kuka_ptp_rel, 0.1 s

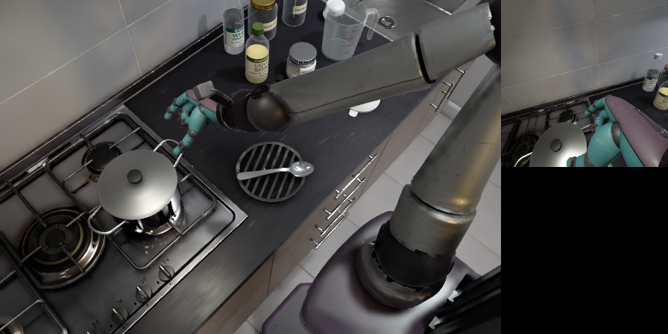R joints 66 29 82 126 67 -17 -29, 530 104 266, 31 64 -71, 88 -48 -5, 53, tips 15 0 124, 15 93 126, 6 44 74, -10 40 66, -21 39 59. Torso joints 786. Camera 91 348 935, 35 -37 -86, -72 -70 1

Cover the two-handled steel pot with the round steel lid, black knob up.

END
